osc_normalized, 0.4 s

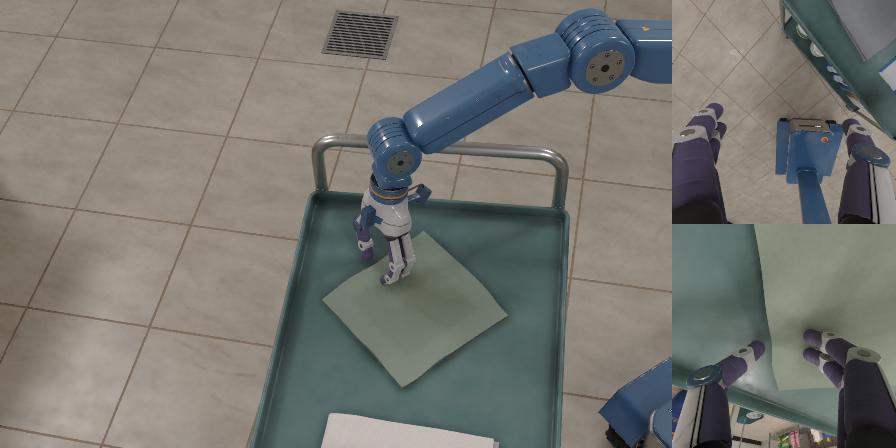R 720 -404 830, 20 6 -98, -10 99 4, 42, tips 0 -30 145, 12 29 147, -12 29 147. L 659 225 826, 0 0 -100, 0 -100 0, 126, tips 0 75 145, 12 -74 147, -12 -74 147. Camera 1274 558 2261, -29 -57 -77, -85 52 -7

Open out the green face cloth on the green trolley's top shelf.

[-0.001, 0.014, -0.011, -0.004, 0.009, 0.012, 0.44, 0.000, 0.023, -0.003, 0.000, -0.020, -0.004, 0.000, -0.022, -0.003, 0.000, 0.000, 0.000, 0.000, 0.000, 0.000, -1.00, 0.000, 0.000, 0.000, 0.000, 0.000, 0.000, 0.000, 0.000, 0.000]
